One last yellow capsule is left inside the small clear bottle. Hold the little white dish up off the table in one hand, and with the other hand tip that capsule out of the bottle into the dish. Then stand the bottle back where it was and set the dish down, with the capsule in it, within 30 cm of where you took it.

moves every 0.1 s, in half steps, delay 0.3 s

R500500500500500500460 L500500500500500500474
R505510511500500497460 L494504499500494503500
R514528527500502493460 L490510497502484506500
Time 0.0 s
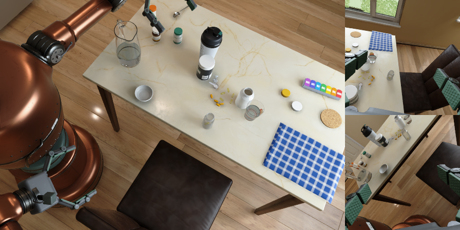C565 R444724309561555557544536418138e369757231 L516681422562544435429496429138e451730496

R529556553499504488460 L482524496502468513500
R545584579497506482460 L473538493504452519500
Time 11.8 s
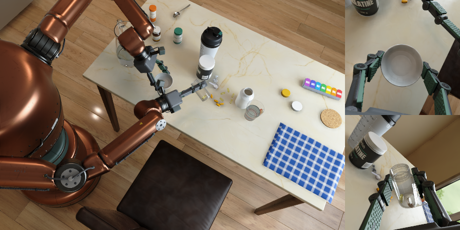C565 R543765408582518555536410475044e427748310 L508776422549586486473500404082e433717507

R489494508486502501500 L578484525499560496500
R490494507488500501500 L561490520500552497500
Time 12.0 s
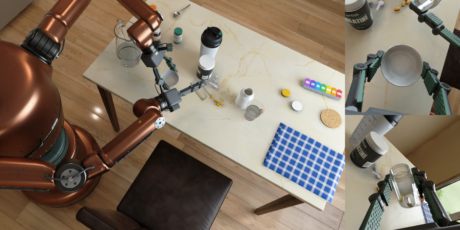C565 R542764409582519554535409478044e427747309 L514774424546586478458500409082e431719508

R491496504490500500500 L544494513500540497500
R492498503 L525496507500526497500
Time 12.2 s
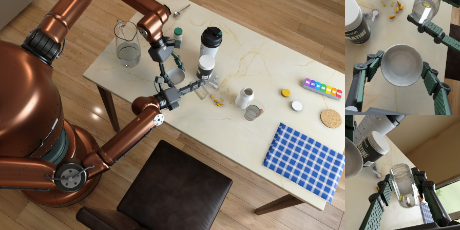C565 R541764410582521553535408482044e428747310 L521772427543586470444499417082e431720507

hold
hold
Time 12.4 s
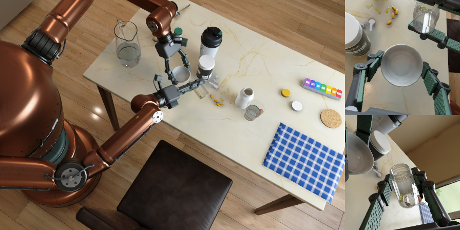C565 R540763410582523552535408485044e428747310 L526772428538585464432499426082e433720507

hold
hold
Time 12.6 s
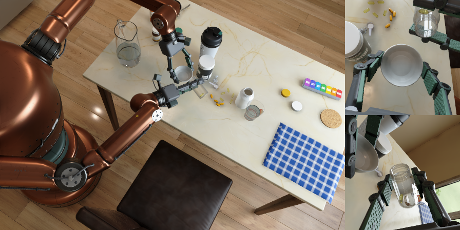C565 R540763411582524551535407487044e428746310 L528772429536585462427500431082e434721506

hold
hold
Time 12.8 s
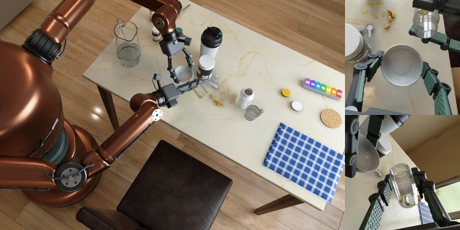C565 R540763411583524551535407487044e428746310 L528771429536585461427500432082e435721506

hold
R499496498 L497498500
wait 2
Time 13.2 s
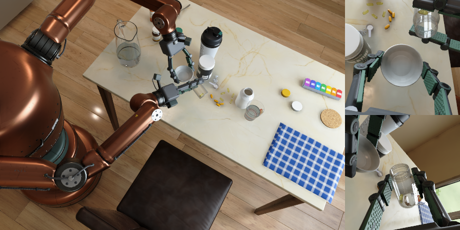C565 R540763411583524551535407487044e428746310 L528771429536585461427500432082e435721506

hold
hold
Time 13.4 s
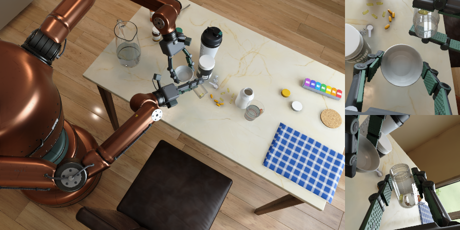C565 R540763411583524551535407487044e428746310 L528771429536585461427500432082e435721506

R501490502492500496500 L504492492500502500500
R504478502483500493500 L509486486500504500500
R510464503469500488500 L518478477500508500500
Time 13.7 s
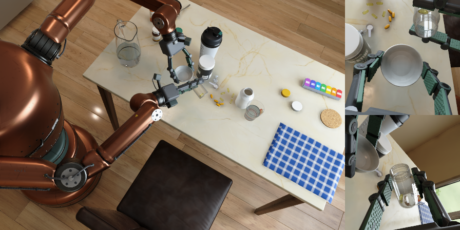C565 R540763410583524551535407487044e428746310 L528771429536585461427500432082e434721506

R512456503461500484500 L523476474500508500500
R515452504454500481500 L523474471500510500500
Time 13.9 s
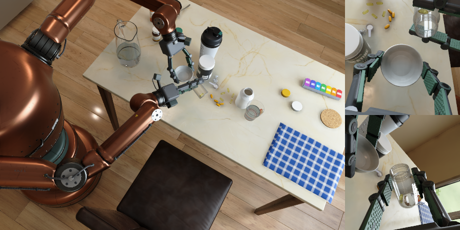C565 R540763410583524551535407487044e428746310 L528771429536585461426500432082e435721506

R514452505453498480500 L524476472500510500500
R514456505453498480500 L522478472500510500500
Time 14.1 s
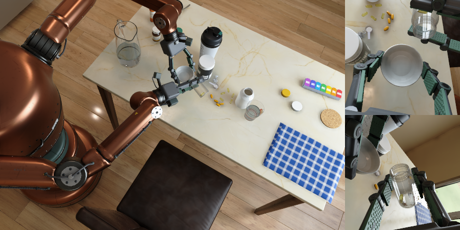C565 R540761411583525550532406493044e429743310 L529770427535585461425500433082e436720505

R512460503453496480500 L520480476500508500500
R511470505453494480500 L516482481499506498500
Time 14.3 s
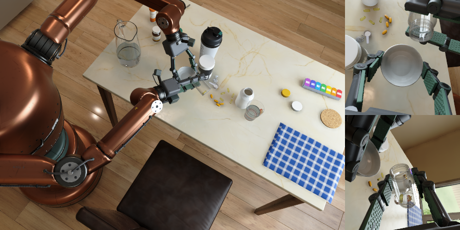C565 R541757411584526547528404504044e430737312 L531768425534585460424500435082e439717503

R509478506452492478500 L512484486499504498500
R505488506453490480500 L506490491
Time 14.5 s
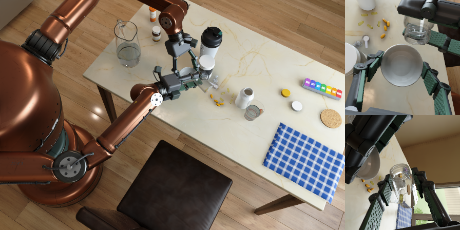C565 R543754411586527544522404516044e431732314 L533767423533585459422500437082e442715502

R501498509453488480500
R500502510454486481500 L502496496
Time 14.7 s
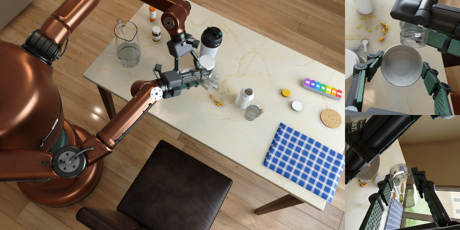C565 R544751412587528542517406528044e432727316 L535765421532585459421500439082e444713500

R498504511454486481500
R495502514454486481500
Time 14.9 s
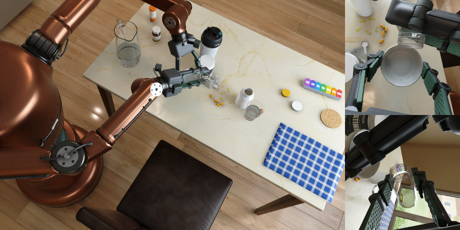C565 R544750412587528540510409541044e432723317 L535765421532585458420500440082e444712500

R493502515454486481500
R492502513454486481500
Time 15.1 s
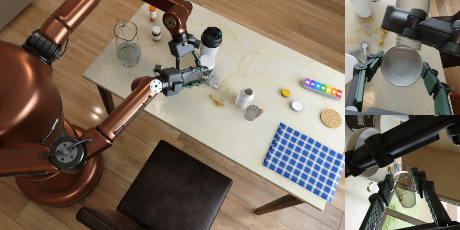C565 R544750413587528540504415552044e432720319 L536764420532585458420500440082e445712500

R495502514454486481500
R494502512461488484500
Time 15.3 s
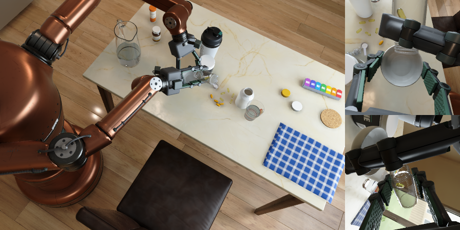C565 R544751414587529540498421562044e432718321 L536764420532585458420500440082e445712500

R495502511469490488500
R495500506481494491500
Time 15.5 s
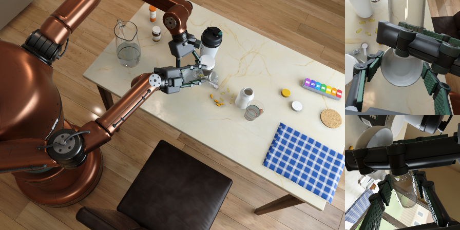C565 R544751415587529539492430571044e432715322 L536764420532585458420500440082e445712500

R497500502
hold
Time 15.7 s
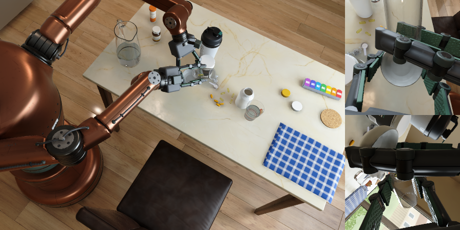C565 R544751416587529539486439578044e432713324 L536764420532585458420500440082e445712500

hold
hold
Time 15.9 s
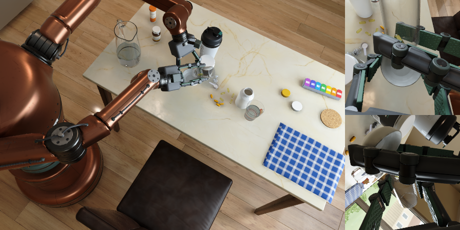C565 R543751417587530539482445581044e432712325 L536764420532585458420500440082e445712500

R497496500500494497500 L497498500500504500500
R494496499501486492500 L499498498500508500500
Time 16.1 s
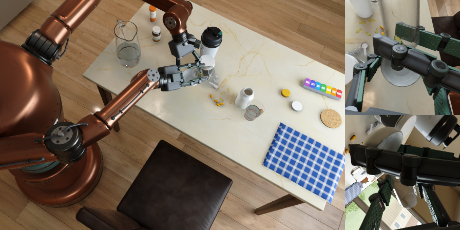C565 R543751417587529539482446582044e432712325 L536764420532585458420500440082e445712500

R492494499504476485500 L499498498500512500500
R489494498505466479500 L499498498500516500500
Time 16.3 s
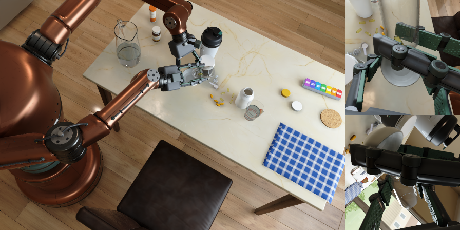C565 R543751417587529539481446582044e432712325 L536764420532585458420500440082e445712500

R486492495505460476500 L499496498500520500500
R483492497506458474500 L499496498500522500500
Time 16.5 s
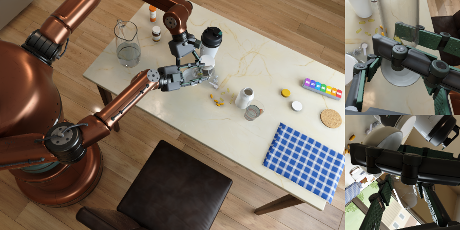C565 R543751417587528541479446582044e432712324 L536764420531585457419500441082e445712500

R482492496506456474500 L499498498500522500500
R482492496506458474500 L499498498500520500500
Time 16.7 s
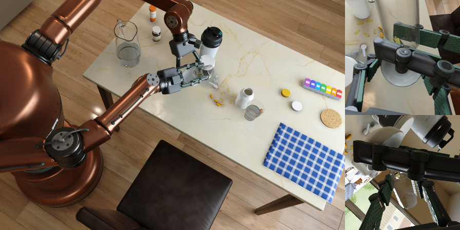C565 R542751417585524547471447579044e432714320 L536764420529585456417500444082e445712499

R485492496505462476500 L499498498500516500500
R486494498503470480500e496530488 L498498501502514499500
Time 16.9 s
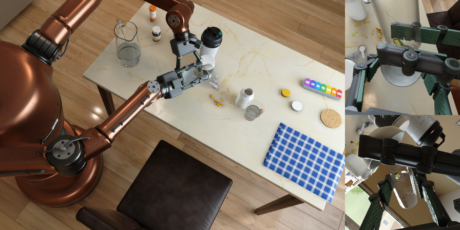C565 R541750417580518557459448575044e433716315 L536764420527585455414500449082e446712499

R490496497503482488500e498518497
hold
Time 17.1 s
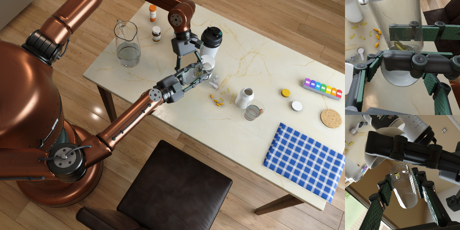C565 R540750417574511566447450568044e433720311 L536764420524585453411500454082e447712498

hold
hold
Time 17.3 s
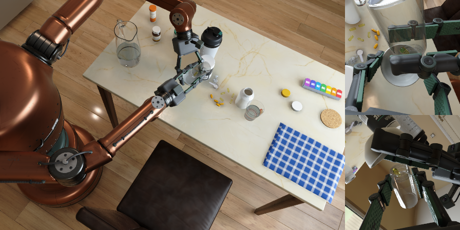C565 R539749417568507573438453563044e432723309 L536764420522585452410500457082e447711498

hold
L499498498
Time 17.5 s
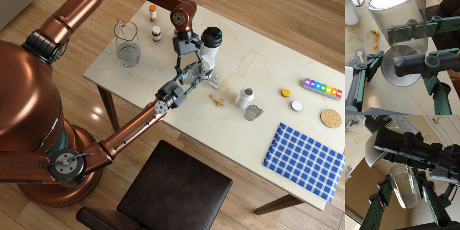C565 R539749417566504575435454560044e432724310 L536764420522585452409500459082e447711498

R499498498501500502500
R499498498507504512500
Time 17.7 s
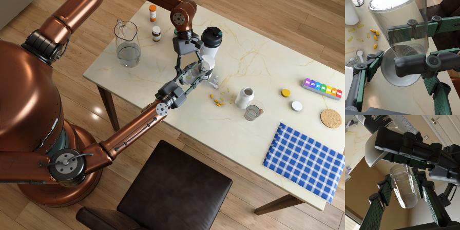C565 R539749417566504575434454560044e432724310 L536764420522585452409500459082e447711498

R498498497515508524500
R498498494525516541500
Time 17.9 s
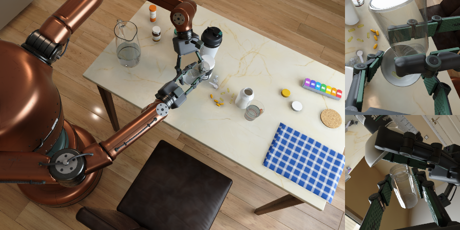C565 R539749417566504575434454560044e432724310 L536764420522585452409500459082e447711498

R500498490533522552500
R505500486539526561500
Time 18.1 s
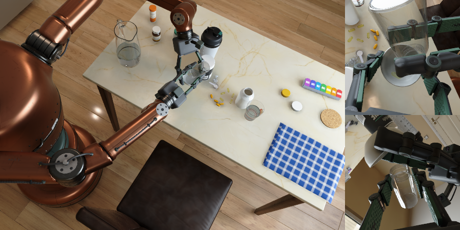C565 R539749417566504575435453559044e432724310 L536764420522585452409500459082e448711498

R508500484541528564500e500486500
R510504480544530564500e500504497
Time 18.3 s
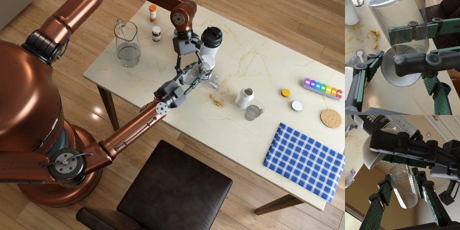C565 R539749416568506573441444559044e432723309 L536764420522585452409500459082e448711498

R512506476546532563500e499526496
R516510474548534559500e496546498
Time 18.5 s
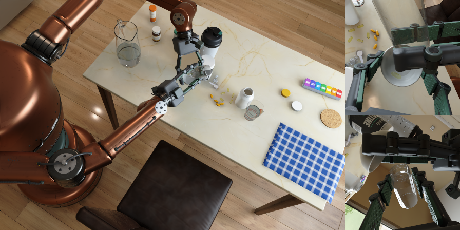C565 R539749415571510569455431556044e432721308 L536764420522585452409500459082e448711498

R518512470548538556500e497554502
R521514468550540555500e494550509
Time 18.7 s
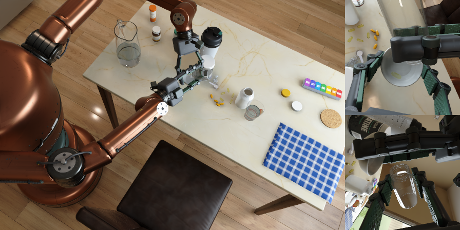C565 R540749414575515565472418551044e432720309 L536764420522585452409500459082e448711498

R525516462550542552500e495548514 L497500500500498500500
R528520457552544551500e496540518 L497502500
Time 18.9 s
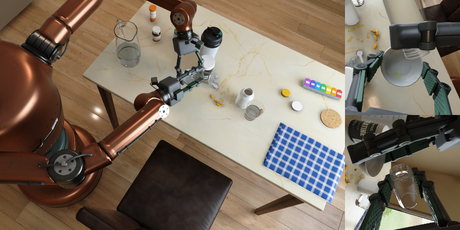C565 R541750412577520561491410542044e432723308 L536764420522585452409500459082e448711498

R528522457552546548500e495540524 L494504499500496500500
R527526456555546544500 L494504499500494500500
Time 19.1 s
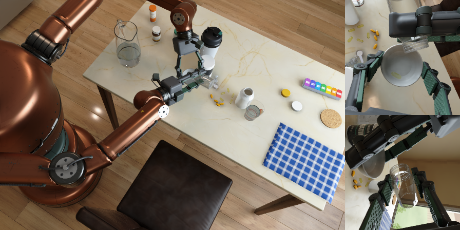C565 R542751410580524556508405530044e432727308 L536764420522585452409500459082e448711498

R529528454555548542500 L494506499500494500500
R528532453558548539500e495524521 L494506499500492500500
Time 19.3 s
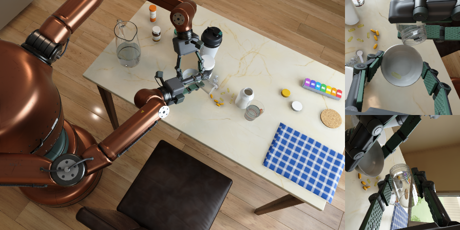C565 R544753407582529550524404515044e431730309 L536764420522585452409500459082e447711498

R528532450560546535500e499512516 L493508500500492500500
R525534452564546533500e500498507 L493512500500490500500
